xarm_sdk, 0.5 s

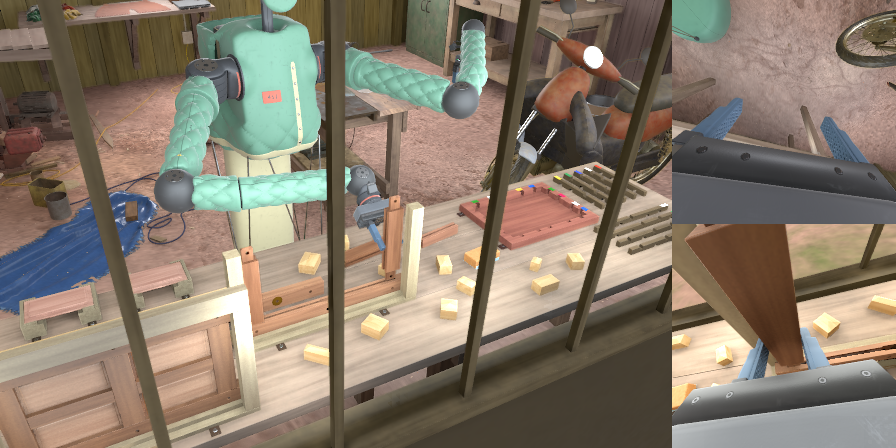R 887 -47 175, 87 -7 -49, -8 -100 0, 43. L 247 768 282, 0 0 -100, 0 100 0, 110. Base. Camera 1906 -812 1038, -73 43 -54, 51 86 0
right.set_servo_cartesian([887.3, -46.9, 174.6, 179.8, -60.5, -4.7])
right.set_gripper_position(335)
left.set_servo_cartesian([247.0, 768.0, 282.0, -179.9, -0.1, -180.0])
left.set_gripper_position(850)
base.move(0.0, 0.0, 0.0)

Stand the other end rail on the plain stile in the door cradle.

right.set_servo_cartesian([886.7, -47.3, 162.4, 179.8, -60.5, -4.7])
right.set_gripper_position(258)
left.set_servo_cartesian([246.3, 768.0, 282.2, -180.0, -0.1, -180.0])
base.move(0.1, 0.0, 0.0)
